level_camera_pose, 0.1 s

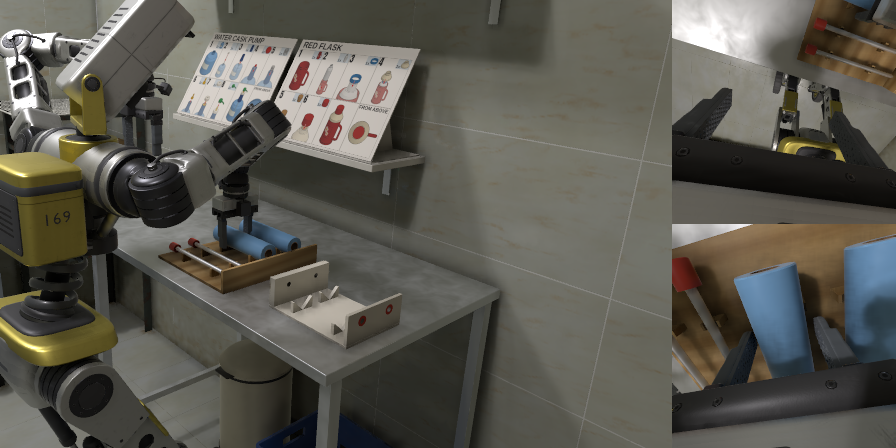R -230 531 1449, 0 100 0, 70 0 72, 65. L -449 292 1413, 0 100 0, 76 0 -65, 110. Base. Camera 573, 2 31 95, 100 -6 0
R443633612500600500570500572065 L388573603500600500576500435110 B500500500

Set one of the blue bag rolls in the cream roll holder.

hold
